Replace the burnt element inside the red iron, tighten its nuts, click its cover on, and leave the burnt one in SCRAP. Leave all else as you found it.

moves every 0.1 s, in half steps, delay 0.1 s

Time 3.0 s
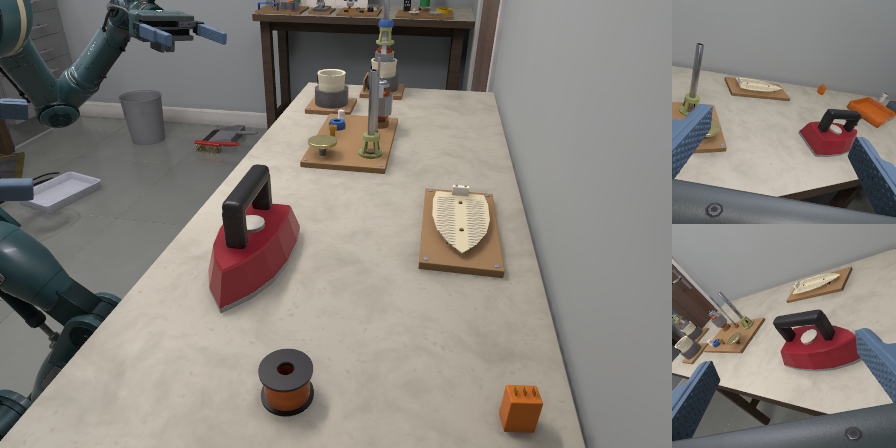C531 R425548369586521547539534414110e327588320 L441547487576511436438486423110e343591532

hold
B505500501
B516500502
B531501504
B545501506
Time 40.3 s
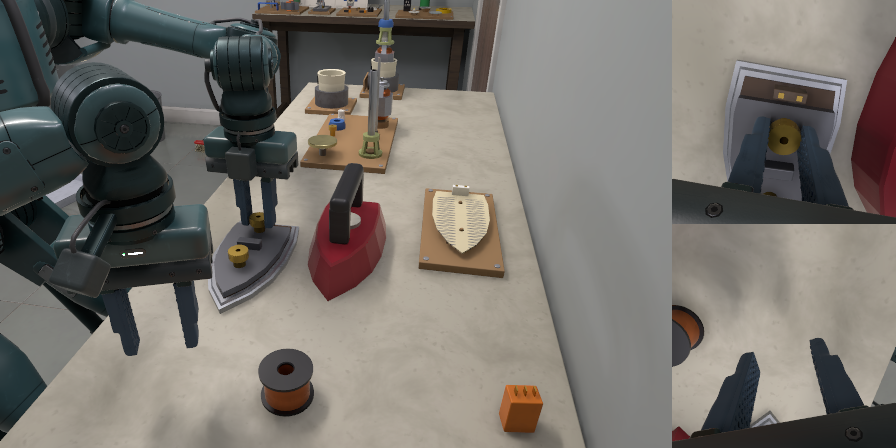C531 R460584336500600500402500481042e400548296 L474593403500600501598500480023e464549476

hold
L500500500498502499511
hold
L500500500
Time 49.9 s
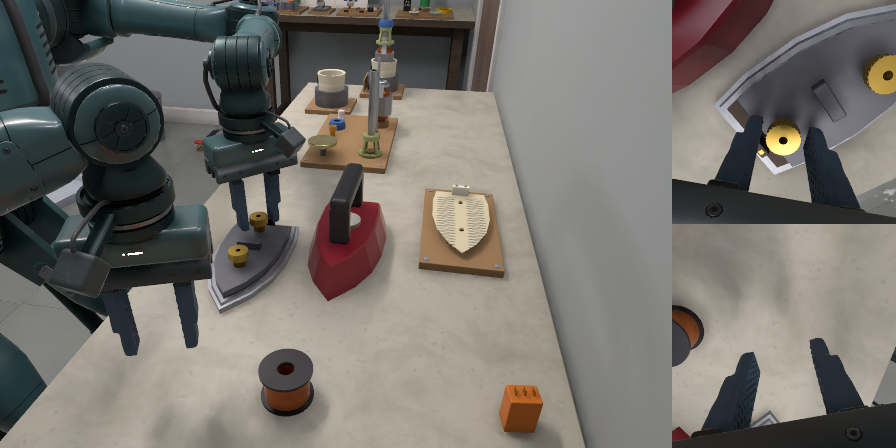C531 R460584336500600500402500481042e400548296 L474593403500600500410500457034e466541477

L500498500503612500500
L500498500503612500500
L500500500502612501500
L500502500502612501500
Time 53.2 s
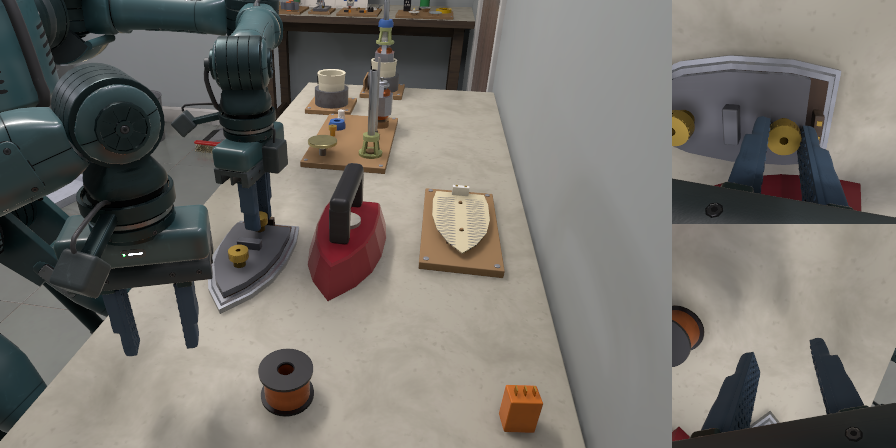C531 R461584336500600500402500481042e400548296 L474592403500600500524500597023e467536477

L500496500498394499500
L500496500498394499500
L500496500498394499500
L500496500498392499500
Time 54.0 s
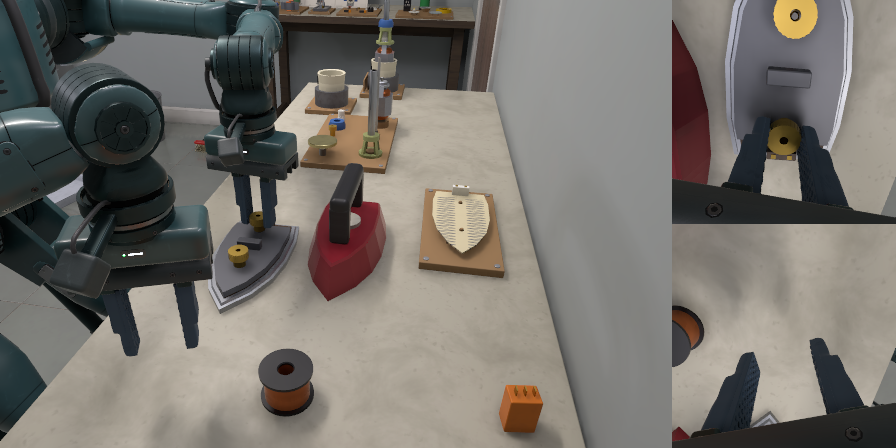C531 R461584336500600500402500481042e400548296 L474592403500600501403499523023e466538477

L500496500498394499500
L500496500498394499500
L500496500497392498500
L500496500498392499500
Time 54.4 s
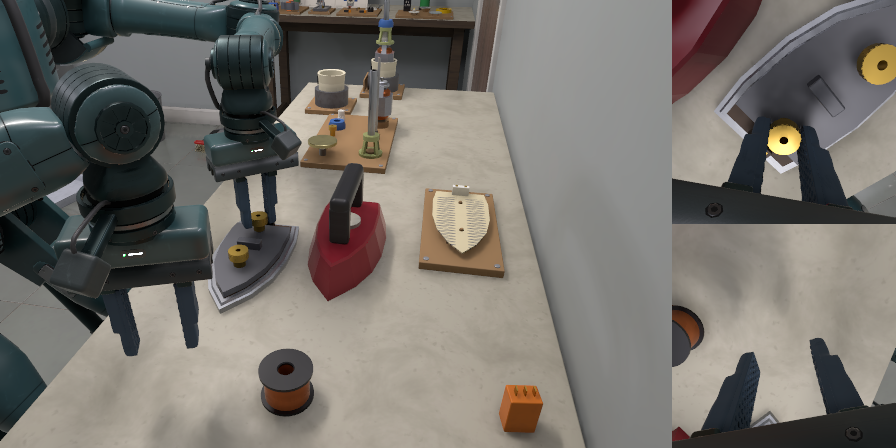C531 R461584336500600500402500481042e400548296 L474592403499600500415500448023e466540477

L500496500498394499500
L500496500498394499500
L500496500497394500500
L500496500497394500500
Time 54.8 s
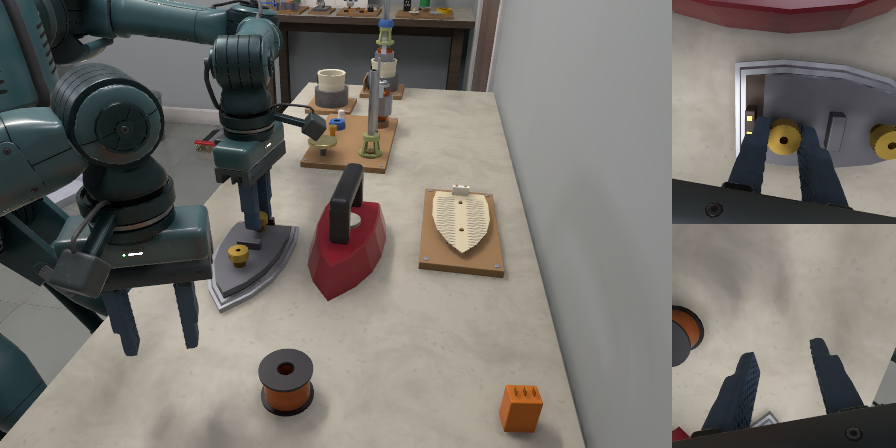C531 R461584336500600500402500481042e399548296 L474592403500600500477500403023e466542477

L500496500498400499500
L500500500500436500500
hold
L500500500500496500500
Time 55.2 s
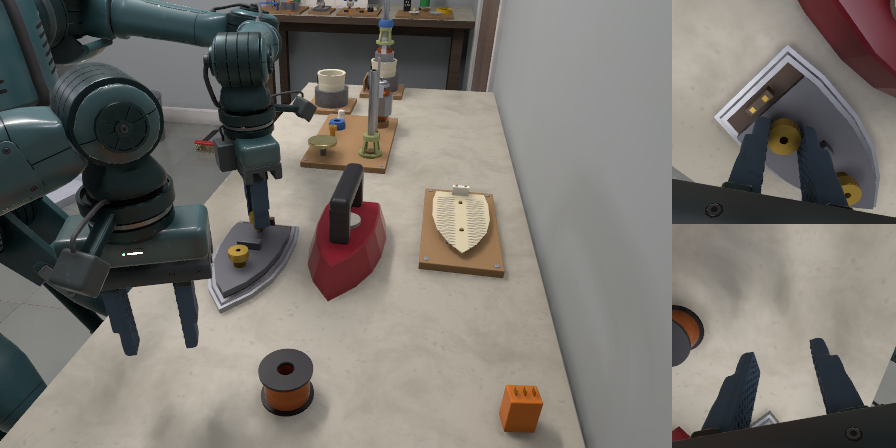C531 R460584336500600500402500481042e399548296 L474592403500600500542500409023e466543477

hold
hold
R504500518e512492504 L500486500500502500500
R508500539e526486509 L500472503500504500500
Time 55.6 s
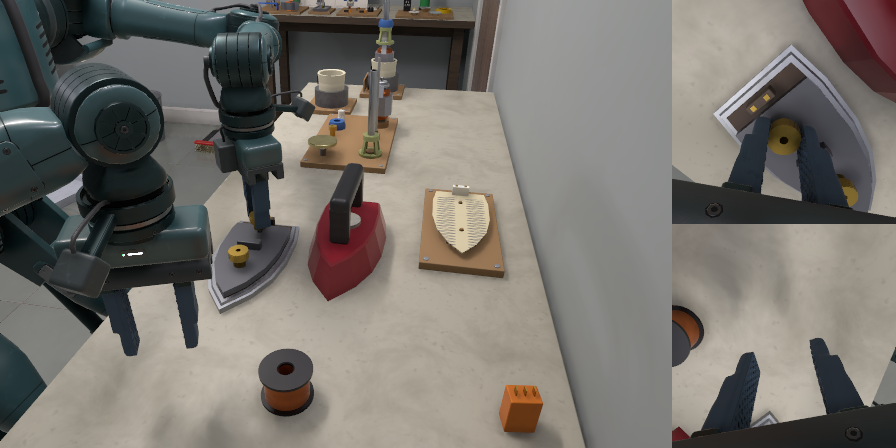C531 R460584336500600500402500481042e399548296 L474592403500600500544500410023e466544477

R512502560e540494520 L501468516500510500500
R517504573502500501500e550502530 L505474529500518500500
R520504586e558494537 L509486547500526500500
R521502591e561492542 L513500563502532501500
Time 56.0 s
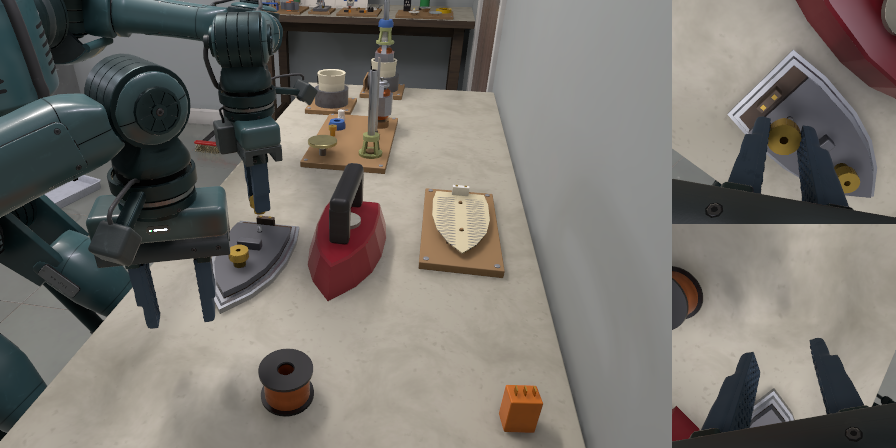C531 R463585348499600500402499481042e407547300 L475586406501600500537500407023e466540480

R520502593 L513512568502534501500
R520504593 L513518568502534501500
R519504587e556486553 L512524567502536501500
R518502579e550480550 L513528563500534500500
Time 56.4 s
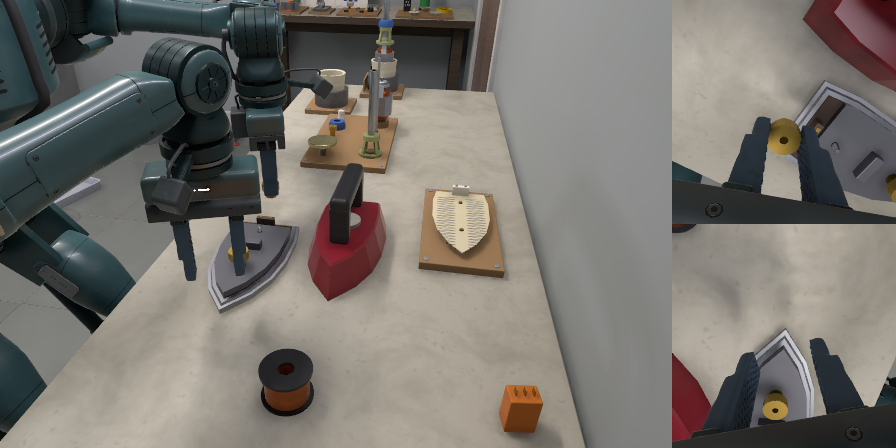C531 R467585368499600500402499481042e421546311 L478588420500600500513500401023e464541493

R514500564e537492544 L511534551500532500500
R509502547e526500535 L508536539500526500500
R505502524 L505534524501518498500
L501530508501510498500
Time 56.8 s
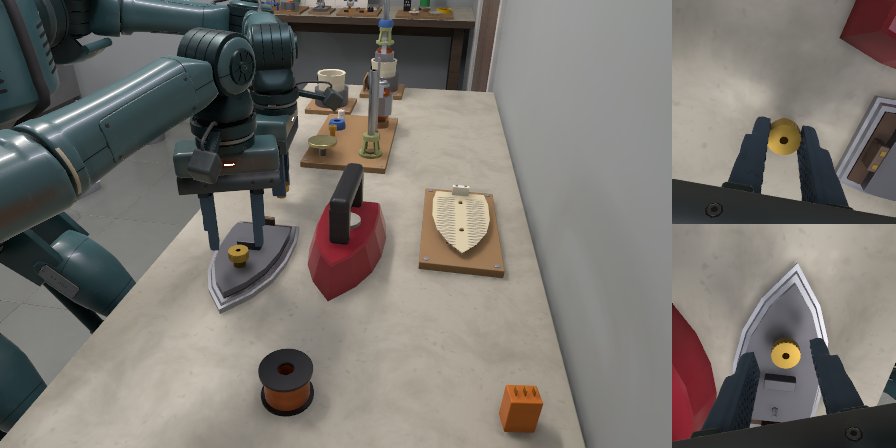C531 R470586382499600500402499481042e429544320 L480595431500600500489500401023e461543504

L500518500
R500500500
hold
hold
R497512500 L500502500500500500515
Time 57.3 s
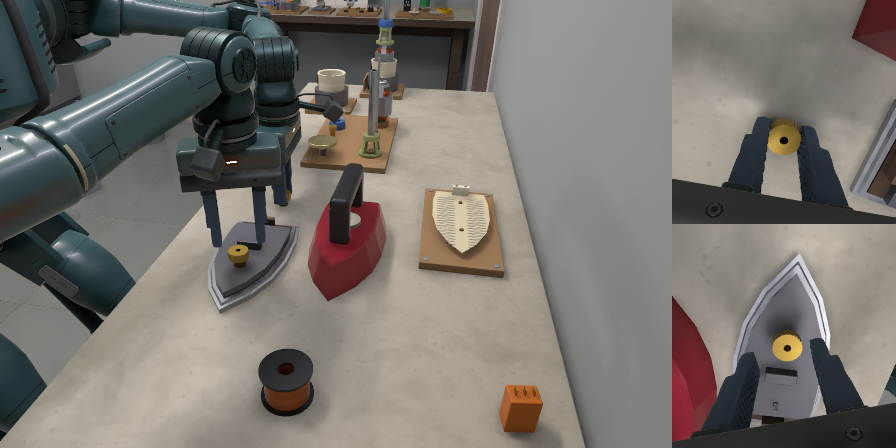C531 R471586383500600500402500481042e430544321 L480598432500600500485500401023e460545505

R494524498
R496528499
R498526499
R500516500
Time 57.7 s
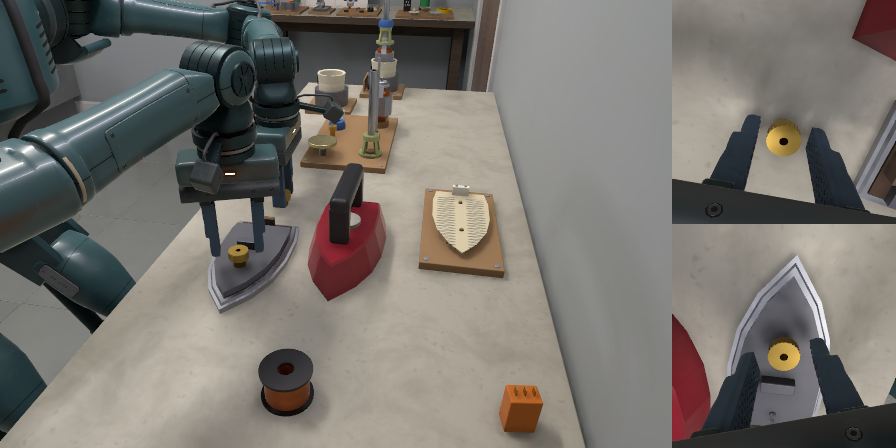C531 R470590383500600500402500481042e429546320 L480599432500600500485500401038e460545505

hold
hold
R500500500500500500460
R500500500500500500460
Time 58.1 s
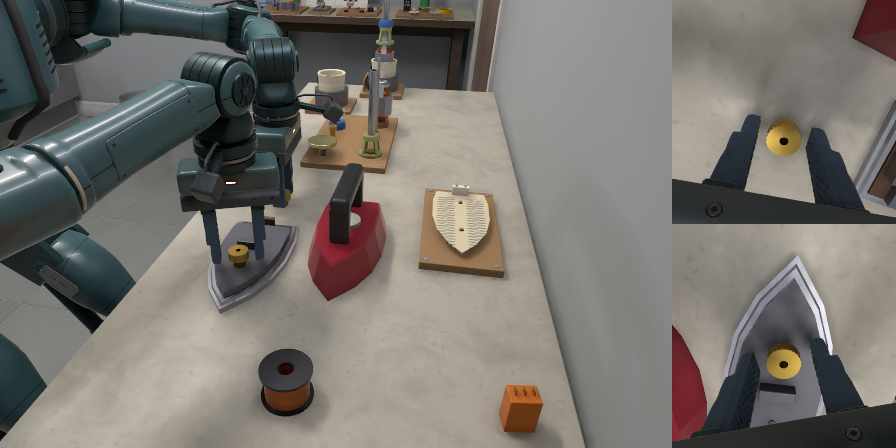C531 R470592382500600500402500481042e428547320 L480599432500600500485500401038e460545505

R500500500500500500462
hold
hold
hold
R500500500500492500500 L500498500
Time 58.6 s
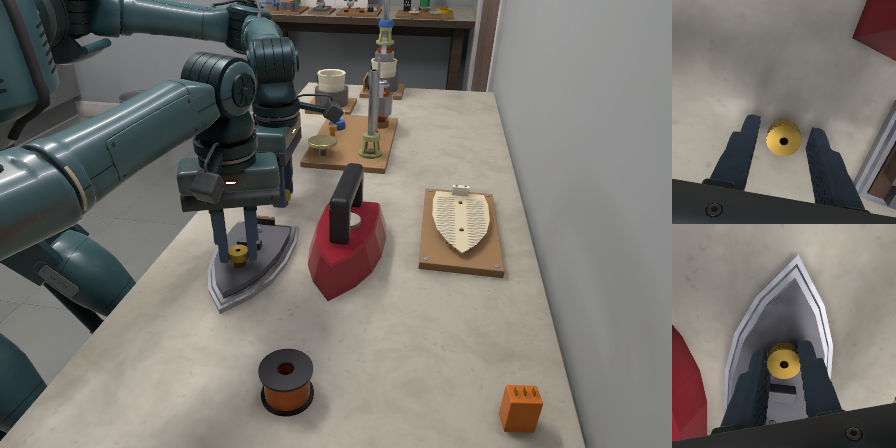C531 R470592383500600500402500481024e428547320 L480599432500600500485500401038e460545505

R500500500501454498500 L500484500
R500500500501420498500 L502470501498500499500
R500500500501438498500 L504472501497500490500
L505480504497502480500
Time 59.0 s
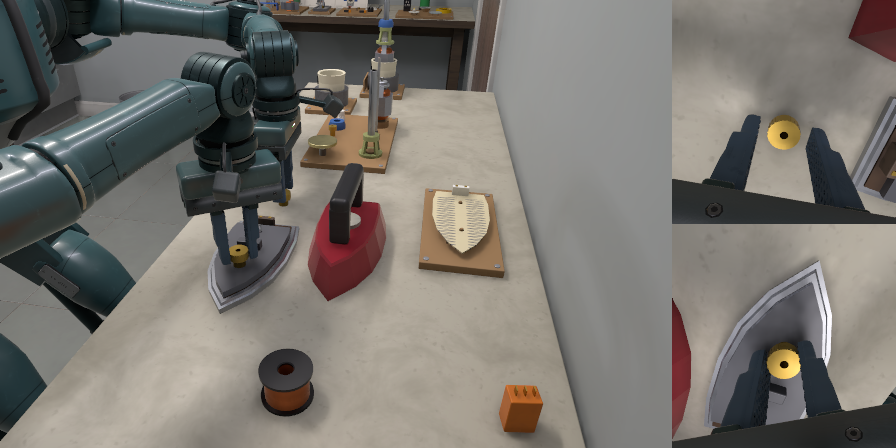C531 R470592383499600500412500452023e429546320 L480596433501600500485500401038e460544505

R500500500500496500500 L508484509496502472500
L511482511493502467500
L512482514492502464500
L512482514494502462500
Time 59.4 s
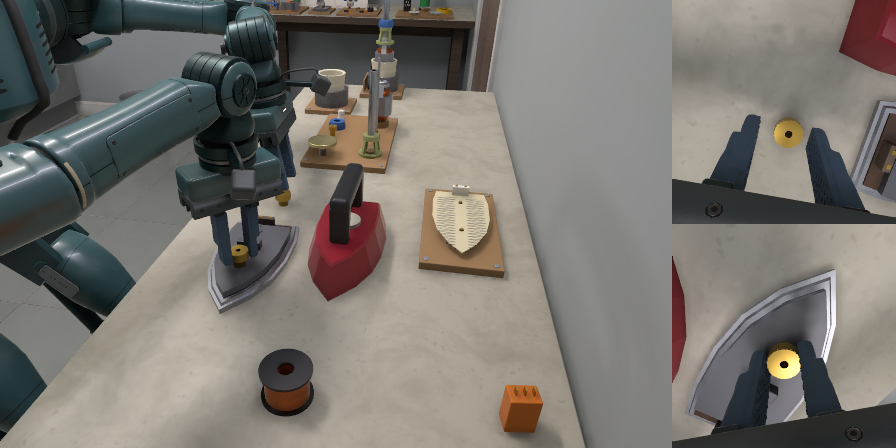C531 R470592383499600500418500443023e429546320 L482591434520598496484500401038e458542510

L511482516494502462500
L511482516494502465500
L507484513495502474500
L507488508496500482500
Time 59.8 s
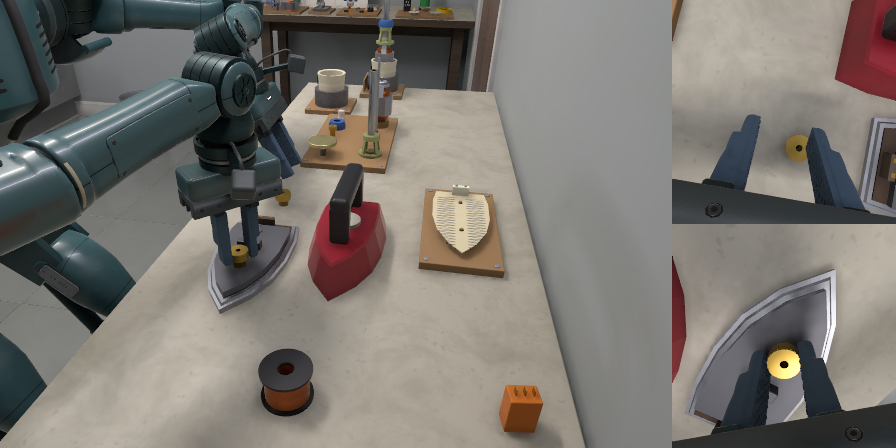C531 R470592383499600500418499443023e429546320 L484588438546589491482500402038e455541517

L503494502499500489500
hold
hold
hold
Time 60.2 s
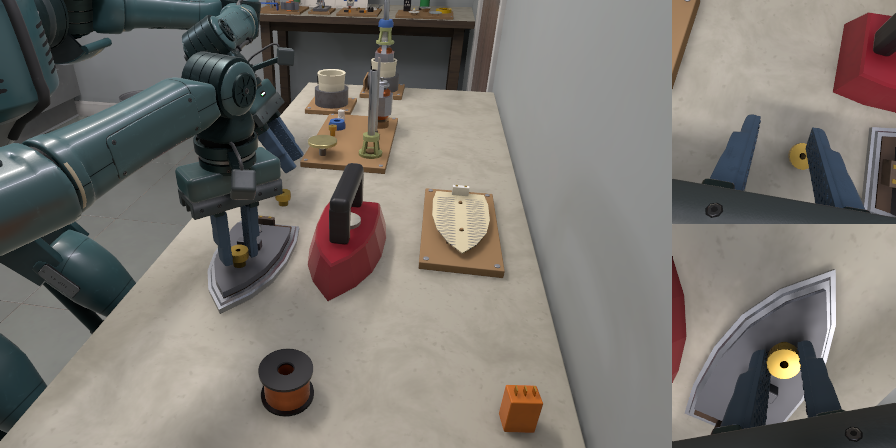C531 R470592383499600500418500443023e429546320 L485586439554584490482500402038e453542519

R500498500501484498500
R500498500501462498500
R500498500501432498500
R500498500500408497500
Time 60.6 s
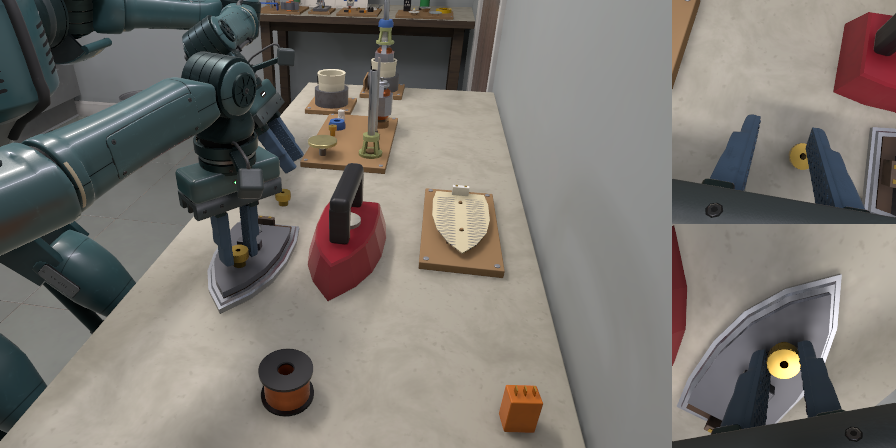C531 R470592383499600500426500433023e429545320 L485586439554584490482500402038e453542519

R500498500500396497500
R500498500501392498500
R500498500501392498500
R500498500501392498500
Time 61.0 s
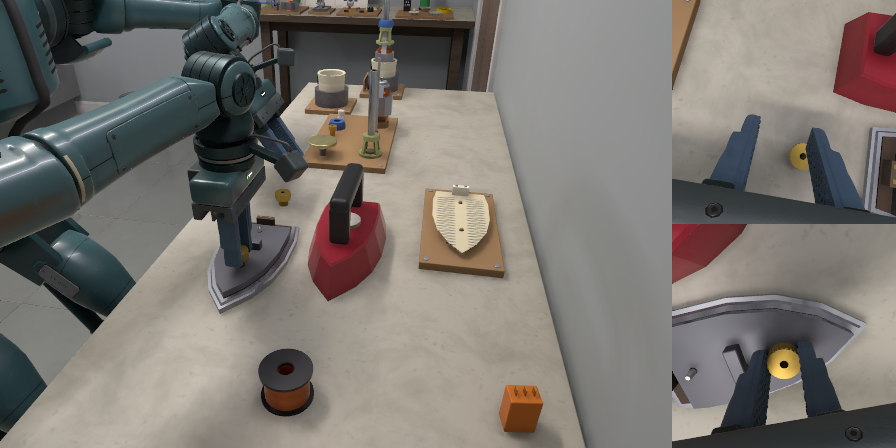C531 R470592383500600500489500401023e429544320 L485586439554584490482500402038e453542519

R498498499501392498500
R498498499500392500500
R498498499500392500500
R500498500500392500500
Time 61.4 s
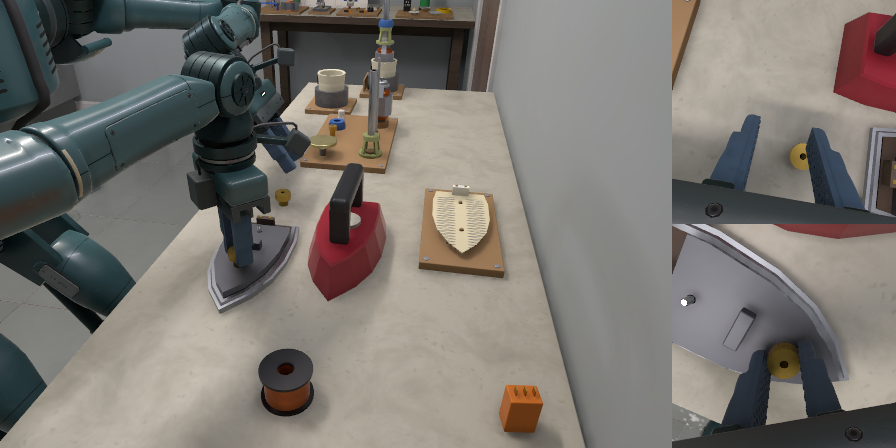C531 R470592383500600500564500423023e429542319 L485586439554584490482500402038e453542519

R501498498500392497500
R501498498500392497500
R501498498500392497500
R501498498500392497500
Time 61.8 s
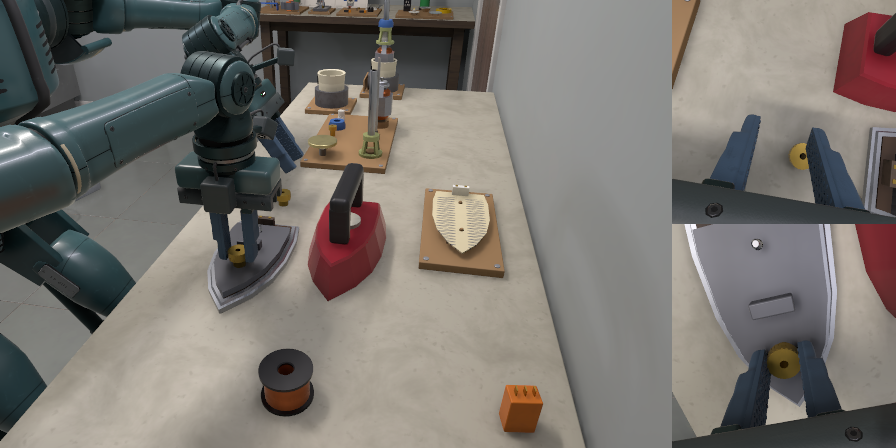C531 R470592383500600500600500492023e429541319 L485586439554584490482500402038e453542519

R501498498500392497500
R501498498500392497500
R501498498500392497500
R501498498501392498500
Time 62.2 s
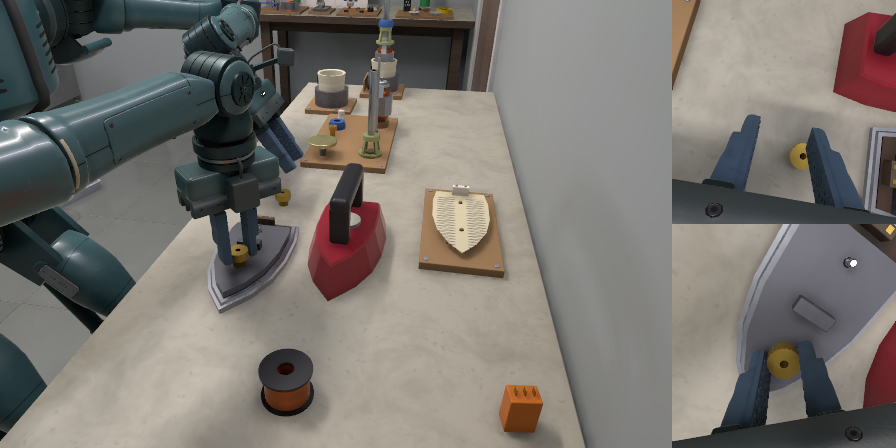C531 R470592383500600500575500566023e429539319 L485586439554584490482500402038e453542519

R503498500501392498500
R503498500501392498500
R502498501501392498500
R502500501501394498500
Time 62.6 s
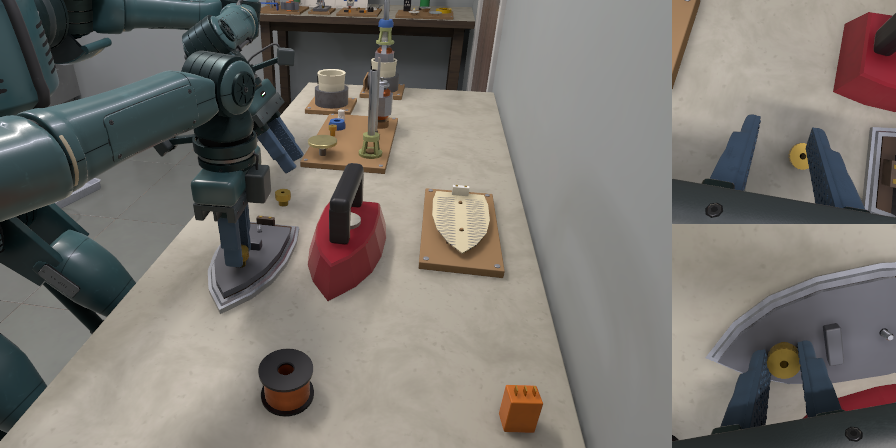C531 R470592382500600500505500600023e429538319 L485586438554584490482500402038e453542519

R502500501501392498500
R502500501501398498500
R502500501501436498500
hold
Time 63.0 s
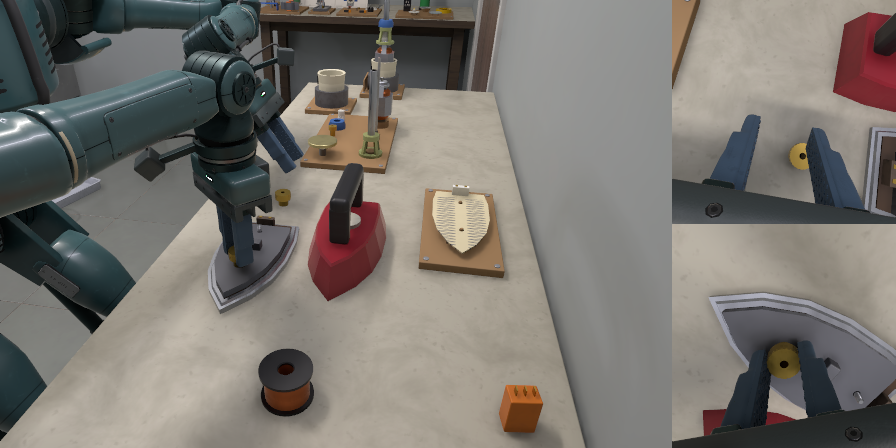C531 R470592382499600500433500575023e429537319 L485586438554584490482500402038e453542519

R502500501501496498500
hold
hold
R502500501501502498510
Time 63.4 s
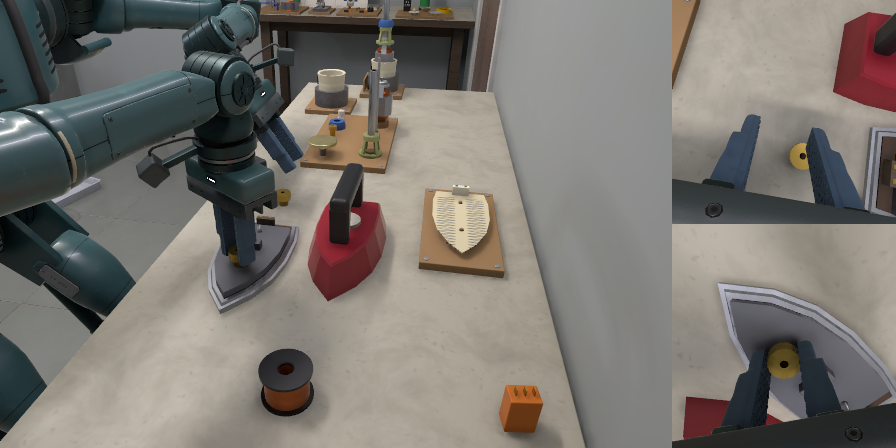C531 R470592382500600500426500567023e429537319 L485586438554584490482500402038e453542519

hold
hold
R499500502500500500500
R498500499500508500500
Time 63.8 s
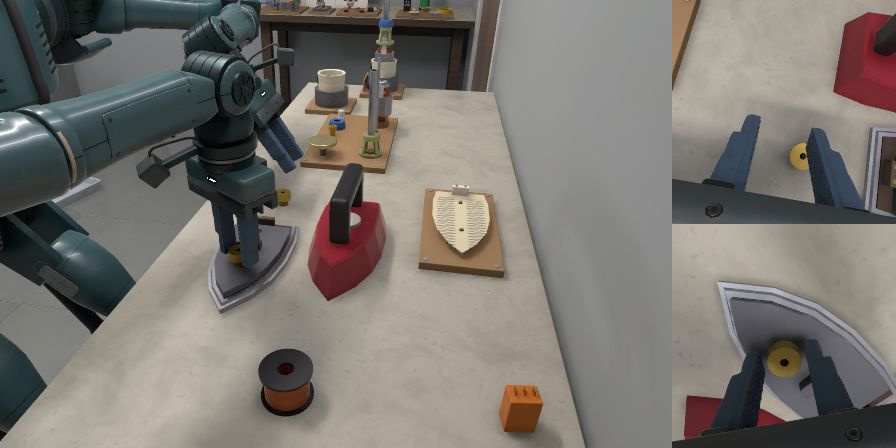C531 R470592383500600500426500567033e429537319 L485586439554584490482500402038e453542519

R500500500499544502500
R500500500499582502500
R499500502500600500500e500500500
R500500500500604500500
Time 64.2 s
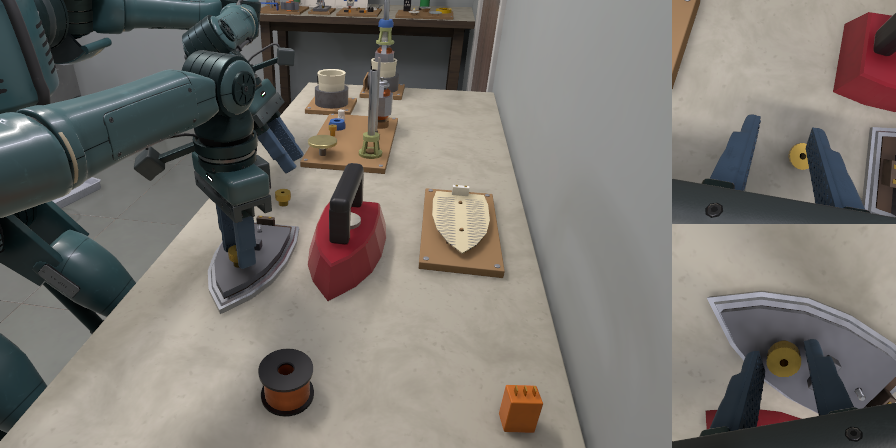C531 R470592383500600500450500587033e429538319 L485586439554584490482500402038e453542519

R500500500502604501500
R500500500502604501500
R498500499502606501500
R500500500499606502500
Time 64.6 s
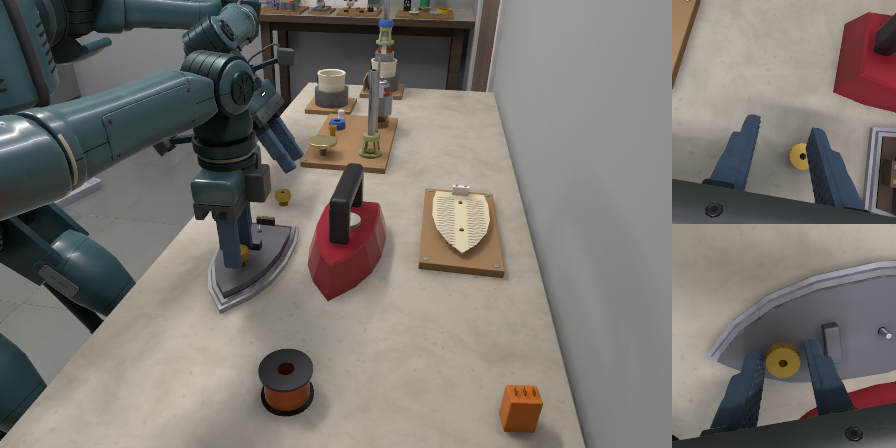C531 R470592383500600500525500597033e429538319 L485586439554584490482500402038e453542519

R500500500499604502500
R500500500500604500500
R500500500502606501500
R500500500502606501500e500500500
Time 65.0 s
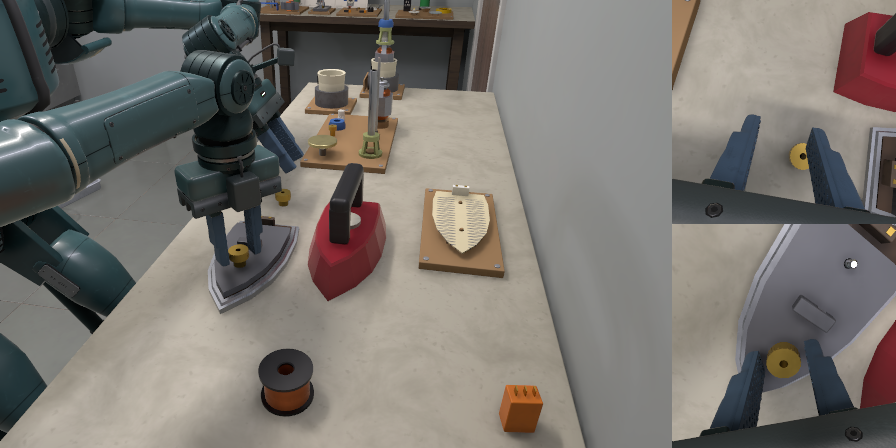C531 R470592383500600499586500552033e429540319 L485586439554584490482500402038e453542519

R500500500500604500500
R500500500500604500500
R500502500500604503500
R500500500500606503500
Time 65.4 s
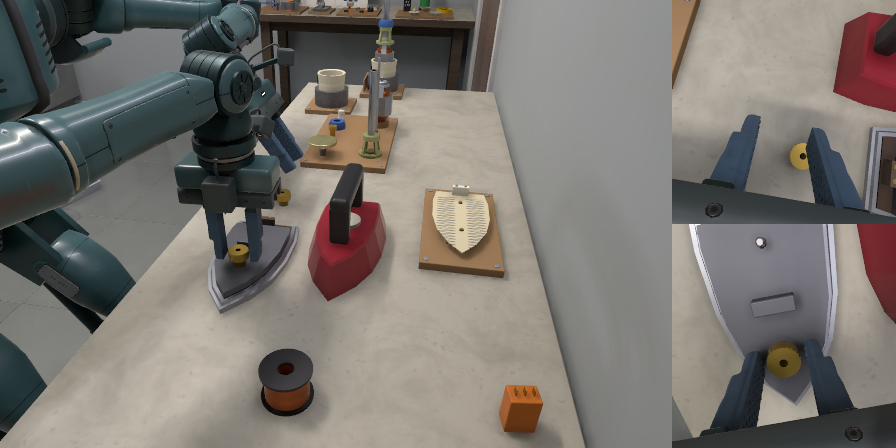C531 R470592382501600500597499477033e429540319 L485586439554584490482500402038e453542519

R500500500500606500500
R500500500500604500500
R500500500500604500500
R500500500499604502500
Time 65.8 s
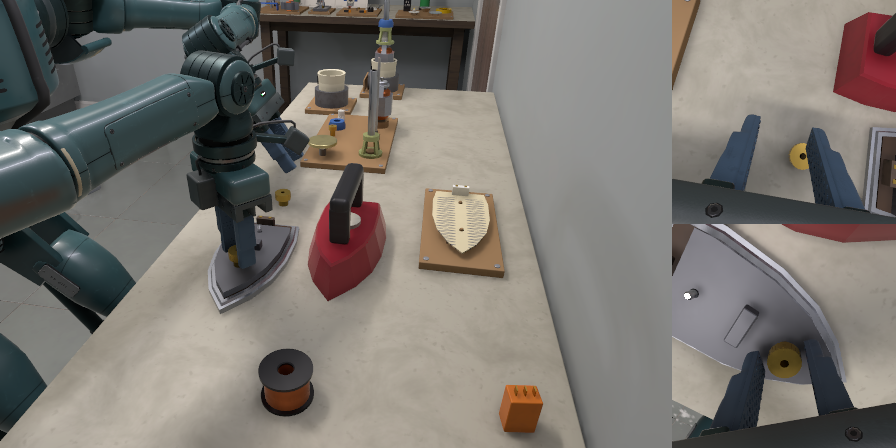C531 R470592383500600500553500415033e429542319 L485586438554584490482500402038e453542519

R500500500500606503500
R500500500502606501500
R498500499500604500500
R498500499499604502500
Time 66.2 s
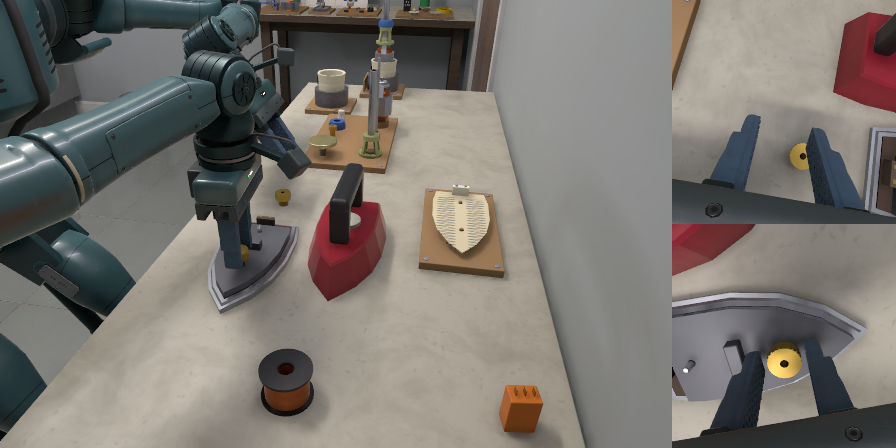C531 R470592383500600500478500402033e429544320 L485586438554584490482500402038e453542519

R500500500499606502500
R502500501500606500500
R500500500500604500500e498504499
R500502500502604501500
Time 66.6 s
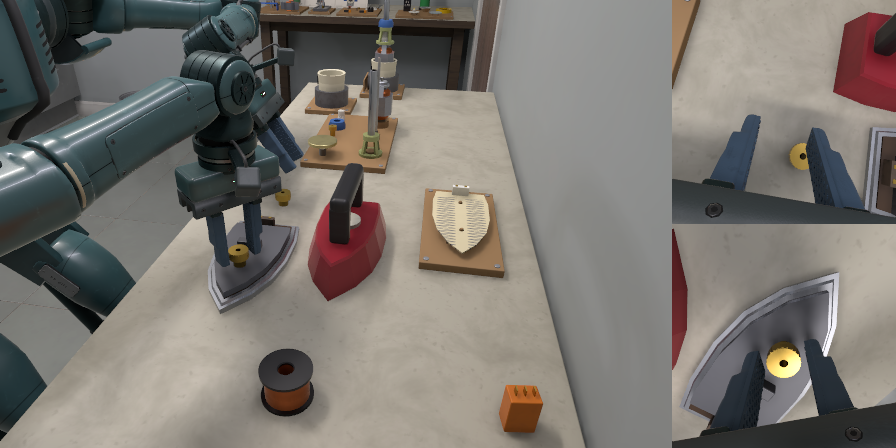C531 R470592383500600500416500446033e428546320 L485586439554584490482500402038e453542519

R500500500500604503500
R500500500500598503500
R500500500500562500500
hold
